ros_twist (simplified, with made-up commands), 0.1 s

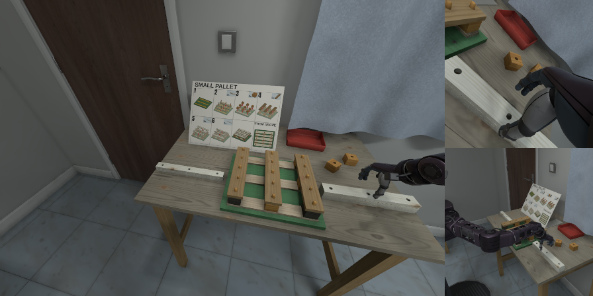R 487 -474 57, 0 0 -100, 99 -13 0, 60, tips 13 3 104, 20 75 105, 5 75 105, -8 34 52, -18 33 48. Base. Camera 136 -3 485, 79 0 -61, 0 -100 0

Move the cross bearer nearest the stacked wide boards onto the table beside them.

twist: {linear: {x: 0.020, y: 0.080, z: 0.054}, angular: {x: 0.00, y: 0.00, z: 0.68}}
gripper: {position: 0.060}
thumb: {thumb_x: 0.000, thumb_y: 0.000, thumb_z: 0.000}
index: {index_x: 0.000, index_y: 0.000, index_z: 0.000}
middle: {middle_x: 0.000, middle_y: 0.000, middle_z: 0.000}
ring: {ring_x: 0.001, ring_y: -0.001, ring_z: 0.019}
little: {little_x: 0.000, little_y: 0.000, little_z: 0.000}
cmd_vel: {linear: {x: 0.000, y: 0.000}, angular: {z: 0.00}}
